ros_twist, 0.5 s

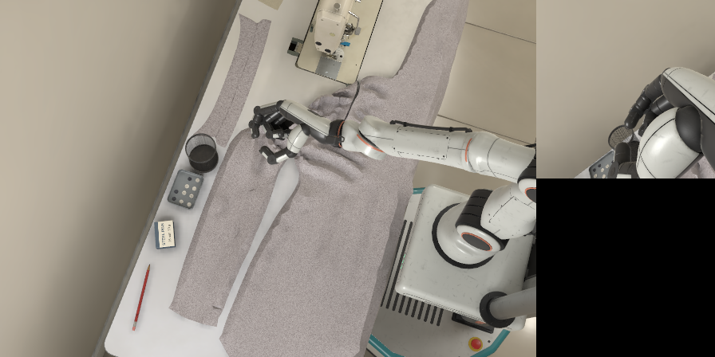R 626 -8 245, 61 59 -52, 70 -72 1, 11, tips 24 42 154, 25 88 156, 9 61 104, -14 57 93, -30 56 84. Camera 434 474 1716, 9 -27 -96, -95 -32 0

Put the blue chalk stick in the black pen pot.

twist: {linear: {x: -0.055, y: -0.202, z: -0.100}, angular: {x: -0.05, y: 0.24, z: -0.38}}
gripper: {position: 0.012}
thumb: {thumb_x: 0.000, thumb_y: -0.009, thumb_z: 0.004}
index: {index_x: -0.002, index_y: 0.014, index_z: 0.005}
middle: {middle_x: 0.000, middle_y: 0.002, middle_z: 0.008}
ring: {ring_x: 0.000, ring_y: 0.000, ring_z: 0.009}
little: {little_x: 0.000, little_y: -0.002, little_z: 0.005}
